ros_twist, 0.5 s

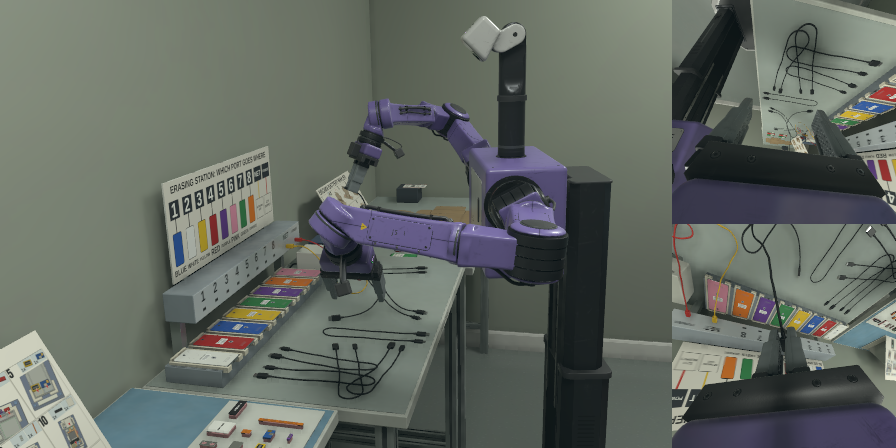R 436 -207 347, 39 17 -90, -40 92 0, 11. L 398 329 241, -12 -56 -82, 98 -21 0, 84. Base. Camera 316 1574 691, 9 -97 -24, -100 -8 -5

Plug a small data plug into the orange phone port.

right_twist: {linear: {x: 0.042, y: 0.054, z: 0.145}, angular: {x: 0.06, y: -0.17, z: -0.08}}
right_gripper: {position: 0.000}
left_twist: {linear: {x: 0.000, y: 0.000, z: 0.000}, angular: {x: 0.00, y: 0.00, z: 0.00}}
left_gripper: {position: 0.084}
cmd_vel: {linear: {x: 0.000, y: 0.000}, angular: {z: 0.000}}
